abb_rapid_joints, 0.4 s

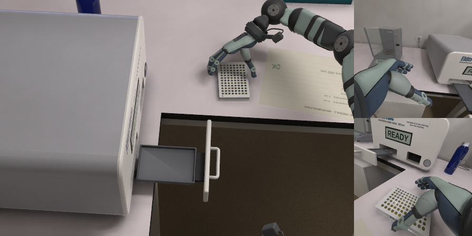R joints 150 80 -26 49 -47 -69 -23, 379 -590 34, 3 59 -80, 99 7 10, 81, tips 13 -20 99, 18 98 99, 3 99 100, -10 99 97. L joints 143 27 76 137 65 22 68, 443 3 234, 36 -71 -61, -90 -43 -2, 81, tips 13 10 103, 18 -89 104, 3 -89 105, -11 -90 102. Torso joints 700. Camera 464 431 1284, 4 -57 -82, -100 -7 0
T_ROB_R: MoveAbsJ [150.5,80.4,-25.6,48.5,-47.4,-69.4,-23.1], vmax, fine, tool0;
T_ROB_R: g_MoveTo 80.6;
T_ROB_R: Set_thumb [12.9,-19.6,98.6];
T_ROB_R: Set_index [17.7,97.9,98.9];
T_ROB_R: Set_middle [3.2,98.7,99.9];
T_ROB_R: Set_ring [-10.0,99.0,97.0];
T_ROB_L: MoveAbsJ [143.1,27.4,76.5,137.0,65.0,21.9,67.7], vmax, fine, tool0;
T_ROB_L: g_MoveTo 80.6;
T_ROB_L: Set_thumb [12.6,10.3,103.3];
T_ROB_L: Set_index [17.8,-89.0,104.3];
T_ROB_L: Set_middle [3.4,-89.5,105.3];
T_ROB_L: Set_ring [-10.6,-90.1,102.1];
Set_torso [700.3];

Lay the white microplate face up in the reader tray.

T_ROB_R: MoveAbsJ [149.7,80.6,-25.1,48.9,-46.8,-68.9,-24.0], vmax, fine, tool0;
T_ROB_R: Set_thumb [12.8,-20.1,98.6];
T_ROB_R: Set_index [17.6,98.1,98.8];
T_ROB_R: Set_middle [3.3,99.4,100.2];
T_ROB_R: Set_ring [-10.1,99.2,96.3];
